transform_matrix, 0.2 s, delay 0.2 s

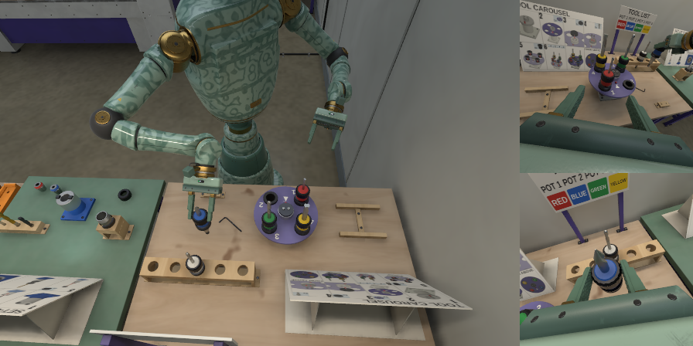R 452 -465 235, 55 -60 -58, -74 -68 0, 49. L 498 17 253, 42 -81 -40, -89 -46 1, 75. Base. Camera 876 -550 971, -47 36 -81, 64 77 -3
right matrix: 0.395 -0.736 0.551 0.452 -0.425 -0.678 -0.600 -0.465 0.814 0.003 -0.580 0.235; gripper: 0.049
left matrix: 0.189 -0.889 0.416 0.498 -0.358 -0.457 -0.814 0.017 0.914 0.005 -0.405 0.253; gripper: 0.075
base: 0.000 0.000 0.000

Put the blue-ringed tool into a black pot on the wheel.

right matrix: 0.485 -0.529 0.697 0.466 -0.302 -0.849 -0.434 -0.365 0.821 0.000 -0.572 0.244; gripper: 0.039
left matrix: 0.189 -0.889 0.416 0.497 -0.358 -0.457 -0.814 0.017 0.915 0.005 -0.404 0.253
